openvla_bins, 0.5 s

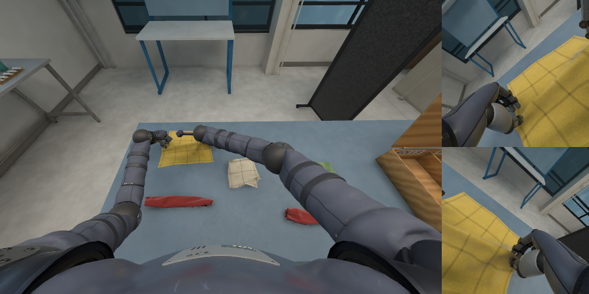R -87 -26 818, 0 58 81, 4 -81 58, 0, tips 17 44 122, 22 58 125, 4 58 125, -13 53 122, -28 55 109. L -310 -13 838, 0 57 82, -4 82 -57, 13, tips 15 -33 125, 21 -61 125, 4 -61 125, -13 -61 122, -28 -63 110. Base. Head 0 54. Camera 715, 0 -58 -81

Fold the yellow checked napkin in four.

128 128 128 128 128 128 0 128 128 128 128 128 128 128 128 128 128 128 128 128 128 128 128 138 142 128 128 128 103 128 133 128 128 122 128 128 122 128 128 123 128 128 121 128 128 128 128 128 128
